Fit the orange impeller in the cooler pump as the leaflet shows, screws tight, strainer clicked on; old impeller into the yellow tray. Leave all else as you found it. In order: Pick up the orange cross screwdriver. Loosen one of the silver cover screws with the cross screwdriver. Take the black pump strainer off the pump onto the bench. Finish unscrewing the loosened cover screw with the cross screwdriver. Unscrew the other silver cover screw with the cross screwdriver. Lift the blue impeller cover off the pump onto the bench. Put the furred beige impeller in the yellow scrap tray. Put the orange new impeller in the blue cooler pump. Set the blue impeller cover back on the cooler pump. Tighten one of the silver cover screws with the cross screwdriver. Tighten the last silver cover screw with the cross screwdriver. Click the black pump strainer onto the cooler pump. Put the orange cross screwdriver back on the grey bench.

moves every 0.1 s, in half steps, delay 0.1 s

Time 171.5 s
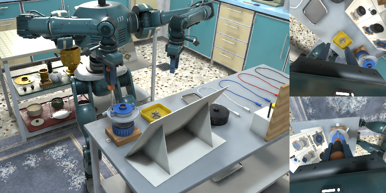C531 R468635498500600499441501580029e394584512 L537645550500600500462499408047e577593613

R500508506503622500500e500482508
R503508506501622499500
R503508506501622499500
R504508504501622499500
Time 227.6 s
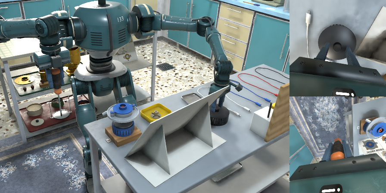C531 R422629479500600500581500559029e360592519 L591692542499600499427499432052e579612612

hold
L500500500500502500460
L500500500500502500460
L500500500500500500460
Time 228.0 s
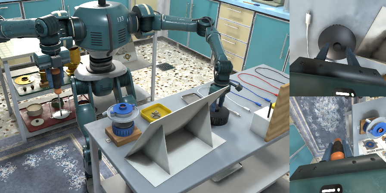C531 R422629479500600500581500559029e360592519 L591692542499600499426499433052e579613612

hold
hold
L500500500500500500460
L500500500500500500461
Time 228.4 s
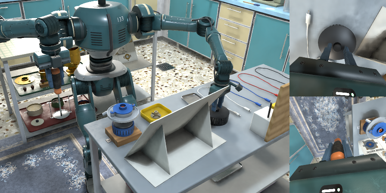C531 R422629479500600500581500559029e360592519 L591692542499600499426499432035e579613612

hold
hold
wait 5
L500474500
L500450500
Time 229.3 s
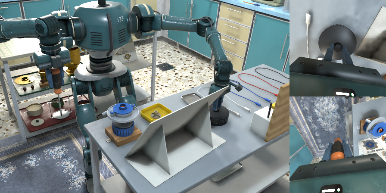C531 R422629479500600500581500559029e360592519 L591692542499600499426499432026e579613612

L500432500
L501430501
L501430501
L500430500
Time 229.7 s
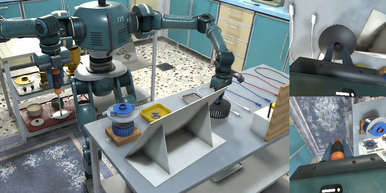C531 R422629479500600500581500559029e360592519 L591679542500600499426499432026e580609615

L500430500
L499430499
L492434497e497474497
L479436493e496472493
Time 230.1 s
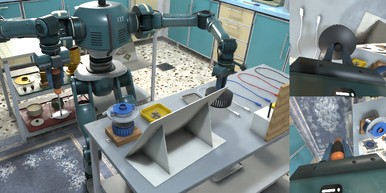C531 R422629479500600500581500559029e360592519 L591665542499600499426499432026e580604616

L451450484501504499500e494476486
L421462474500508500500e493482476
L403476467500510500500e490482467
L395486466501510501500
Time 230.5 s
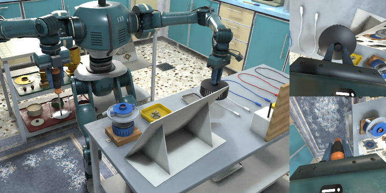C531 R422629479500600500581500559029e360592519 L581654539500600499424499434026e578599614

L393490466501510501500
L393490466500508500500
L393488466500508500500
L391488464500510500500e472480440
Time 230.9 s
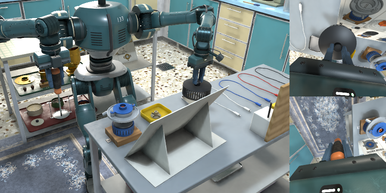C531 R422629479500600500581500559029e360592519 L559651531500600500420500440026e575596604

L391490464499510501500e466478438
L394490464499508501500e461480435
L395488466500508500500
L394488464500510500500
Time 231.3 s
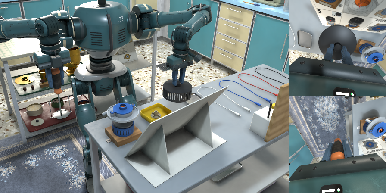C531 R422629479500600500581500559029e360592519 L536649524500600500416500445026e568592591

L393490463500510500500
L394490464499510501500
L394488464499508501500e434486439
L394488464500508500500e427488440
